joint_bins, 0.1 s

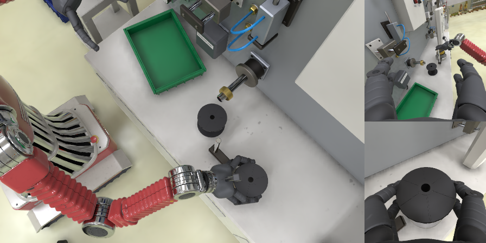R joints 23 36 31 110 22 -73 103, 579 -644 127, 72 -41 -56, -50 -87 0, 82, tips 18 -51 146, 18 47 146, -18 48 146, -18 -45 146. L joints 81 16 -42 131 -127 72 -78, 490 -112 390, 41 -87 -27, -90 -34 -26, 126, tips 18 74 147, 18 -74 147, -18 -74 147, -18 74 147. Torso joints 164. Camera 381 -632 1057, 15 26 -95, 81 -59 -4

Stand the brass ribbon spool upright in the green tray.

122 127 132 134 135 127 124 136 128 128 128 128 128 128 128 128 128 128 128 128 128 128 128 128 128 128 128 255 128 128 128 128 128 128 128 128 128 128 128 128 128
